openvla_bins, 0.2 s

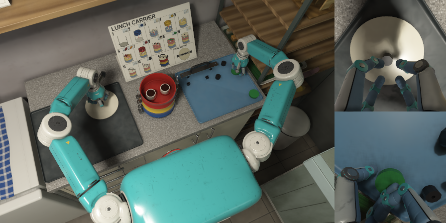R 374 -225 1375, 0 43 90, -42 -82 40, 58, tips 0 -36 123, -17 0 78, 0 35 123, 11 0 102. L -327 -54 1236, 0 43 90, 91 -37 18, 31, tips 0 22 123, 23 0 123, 0 -23 123, -22 0 123. Base. Camera 1156, 0 -44 -90

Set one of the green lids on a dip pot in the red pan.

128 128 128 128 128 128 114 128 130 128 128 128 128 128 127 128 128 128 128 128 128 128 128 128 128 63 128 128 128 128 128 128 128 128 128 128 128 128 128 128 128
